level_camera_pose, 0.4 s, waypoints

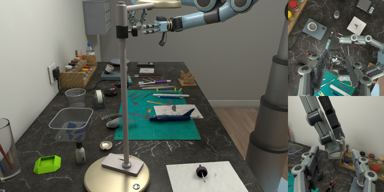R -23 156 1188, -89 4 -45, -45 -7 89, 59. L -34 131 1176, -14 91 40, 90 -5 44, 35. Camera 437, 0 40 92, 100 0 0
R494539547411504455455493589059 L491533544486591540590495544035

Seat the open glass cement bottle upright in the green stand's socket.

R502533554412508453452492588059 L483530544482592535582495557000
